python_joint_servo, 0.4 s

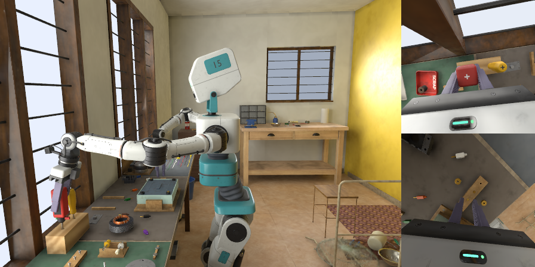R joints 107 51 -120 116 93 -71 121, 402 -229 66, -1 0 -100, -85 -52 1, 27. L joints 89 50 -78 56 81 -82 7, 638 457 165, 29 1 -96, 2 -100 -1, 42. Torso joints 368. Base. Camera 43 1364 576, 6 -99 -15, -100 -6 -2
right.servo_j([1.875, 0.884, -2.095, 2.029, 1.626, -1.238, 2.107])
right.gripper.move(0.027)
left.servo_j([1.549, 0.870, -1.365, 0.984, 1.412, -1.425, 0.122])
left.gripper.move(0.042)
torso.move(0.368)
base.move(0.000, 0.000, 0.000)

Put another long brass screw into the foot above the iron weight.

right.servo_j([1.869, 0.877, -2.109, 2.027, 1.615, -1.220, 2.111])
left.servo_j([1.552, 0.870, -1.364, 0.986, 1.411, -1.428, 0.123])
left.gripper.move(0.032)
